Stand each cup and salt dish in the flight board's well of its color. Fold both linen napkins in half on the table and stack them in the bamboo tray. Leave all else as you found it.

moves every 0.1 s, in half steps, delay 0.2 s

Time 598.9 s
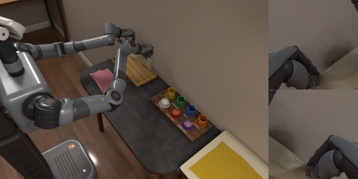C547 R534703513530593521575463555000t516533625i524549624m506549625r486543556e483684401 L508703549529593521425536445000t517463624i524449625m506451625r486458556e391694508

R499500498502500499500
hold
hold
L499500498
hold
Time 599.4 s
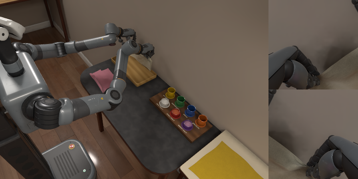C547 R535703513530593522575462555000t516533625i524549624m506549625r486543556e483684402 L509703550530593522425537445000t517463624i524449625m506451625r486458556e392694507

hold
hold
hold
hold
hold
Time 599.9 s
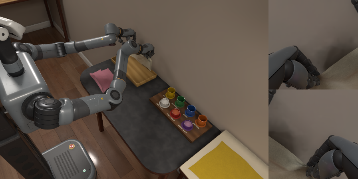C547 R535703513530593522575462555000t516533625i524549624m506549625r486543556e483684402 L509703549530593522425537445000t517463624i524449625m506451625r486458556e392694507

hold
hold
R499504498 L500502500
R497522497 L497520497
R493542492 L492542490
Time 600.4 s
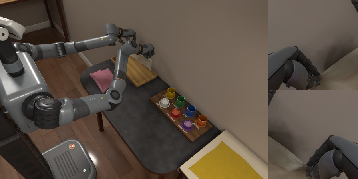C547 R535703513530593522575462555000t516533625i524549624m506549625r486543556e483684402 L509703549530593522425537445000t517463624i524449625m506451625r486458556e392694507

R484556484498500501500 L481556483
R474558479497500503500 L474560479497500503500e467526497
R468556475491500511500 L468558475491500511500
R466554474484500520500 L466554474486500520500
R466552474481500525500e500506494 L466554474483500525500
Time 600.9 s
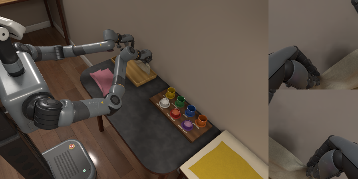C547 R532714510529593521575464555000t516533625i524549624m506549625r486543556e482691398 L505714546529593521425536445000t517463624i524449625m506451625r486458556e387700506

R464554474481498525500 L466554474481500525500
R465550472483498523500 L463550473481498524500
R463544473484500522500 L462544471483500523500
R466536476487500517500 L466536476487500517500
R474526479491500510500t502521494i499492497 L475526481493500511500
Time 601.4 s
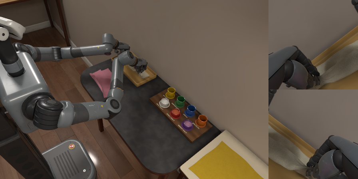C547 R522729502509599507580489559000t516533625i524549624m506549625r486543556e482695395 L495729539509599506420511441000t517463624i524449625m506451625r486458556e383702506

R485512488t502514495i500498499m500499497r500499502 L486512490t501489496i500504498m500501498r500500502
Rt501502498i501510501m500511499r500499505 L494502496t500502498i501492500m500489499r500501505
Rt501493498i501516500m500516499r500497507 Lt500510499i501485500m500481500r500504507
Rt500490499i502517500m500518500r500498507 Lt500513500i502484500m500482500r500502507
Ri501513499m500511500r500499505 Lm500490501r500500506
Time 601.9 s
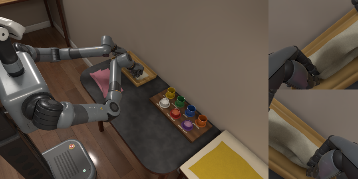C547 R516735498500600500580500560000t516534625i524549625m506550624r487542558e481697394 L489735534500600500420500440000t517463624i524448625m506450625r487458557e381703505

Rt500496500i501506500m500504501 Lt500504500i500496500m500497500
hold
hold
R500498500i500499500
R497496499 L499496498
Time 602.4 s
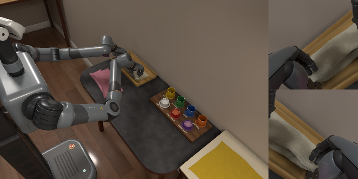C547 R516735498500600500580500560027t517525623i526569625m506568625r487540566e481697394 L489735534500600500420500440026t517474623i525432625m506432625r487459567e381703505

R497492499 L499492498
R499490498 L497490499
hold
L500498500
hold
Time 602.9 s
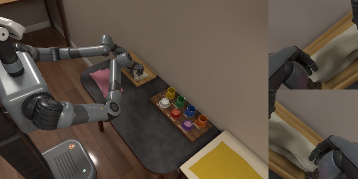C547 R515733498501600500580500560026t517525623i525568625m506568625r487540566e481697394 L488733534500600500420500440026t517475623i525432625m506432625r487459567e381703506

hold
R494470494t500497500i500503500m500503500 L494470494t500503500i500497500m500497500
R485444486501500502500t500494500i501507500m500507500 L485444488t500507500i501493500m500493500
R465438472499500503500t500494500 L463438473499500503500
R445450456497500503500 L443452456497500503500
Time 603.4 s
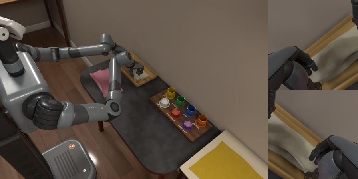C547 R515729497500600500580500560030t517524623i526569625m506570625r487540566e481697393 L488729533500600500420500440029t517476623i526430625m506430625r487459567e381703506

R430470446497500503500e507520464 L430470446497500503500e448506508
R425490441497500503500e501526460 L425490441496500506500e439510502
R425502441496500506500e495530461 L424502439496500506500
R422506440496500506500 L424506439496500506500
R422506440495500504500 L422506440496500506500
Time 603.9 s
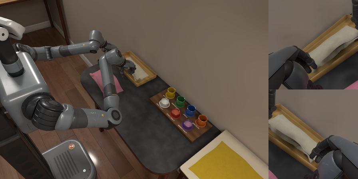C547 R500721486498600499580502559040t517519623i526575625m506575625r487540566e483701385 L473720522498600498420497440040t517481623i526425625m506425625r487459567e369703508

R422506440495500504500 L422506440496500506500
R422506440496500506500 L422506440498500505500
R425506441496500506500 L425508441498500505500
R434506449495500504500 L434506449496500506500
R446506459e490514482 L448504459
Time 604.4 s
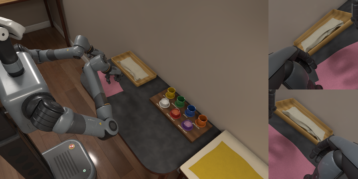C547 R477722468494600496580508559040t517519623i526575625m506575625r487540566e479710376 L450722505494600496420493440040t517481623i526425625m506425625r487459567e352707504

R471504476497500503500 L471504476
R491502493
hold
hold
R498516501500504500500 L506516506499506503500
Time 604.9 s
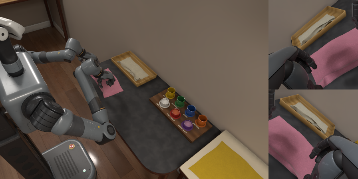C547 R468723461492599494580510559040t517519623i526575625m506575625r487540566e477713372 L441723497492600494420490440040t517481623i526425625m506425625r487459567e343708501

R496534499499510503500 L512532511499512503500
R496546499497514503500 L517544513497514503500
R498548501497514503500 L515548514497514503500
R500544500499512503500 L510544509499512503500
R500534500501508502500 L505536502501508502500
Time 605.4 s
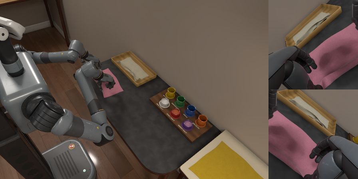C547 R467729461490599493583512554040t517519623i526575625m506575625r487540566e474715371 L443729499490599493417488446040t517481623i526425625m506425625r487459567e343709501

R497524499 L502526499
R497516499 L500516500
L496510499
R499504498 L492504496
R497504497 L487504494
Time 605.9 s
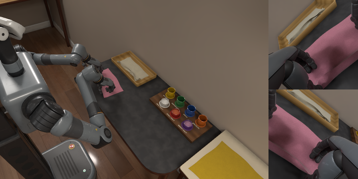C547 R467737461488599494586513549039t517519623i526575625m506575625r487540566e472717369 L445737500488599494414486452040t517481623i526425625m506425625r487459567e342709500

R495504498 L484504491
R492504496 L479504488i500502499
R492504494 L476504487
R492504494 L476504487i500503500
R492504496 L479504488
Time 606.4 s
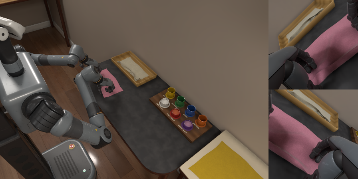C547 R466737461489599494586513549040t517519623i526575625m506575625r487540566e472718369 L441737498489599494413487452040t517481623i526424624m506425625r487459567e339709498

R492504496 L482504491e483492500
R494502496 L485502493
R497496497 L490496495
R497488499e506494506 L495488498
R498478501501500496500 L499478498501500496500
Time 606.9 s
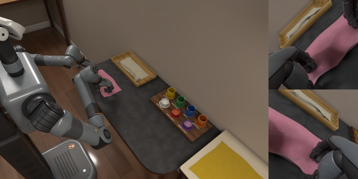C547 R465737460489599494586513549040t517519623i526575625m506575625r487540566e471718369 L437737496489599494413487452040t517481623i526425625m506425624r487459567e334708497

R497474499504500492500 L499474498506500492500i500499500
R497482499504500494500 L497482499504500494500
R499492498 L498492501501500497500
hold
hold
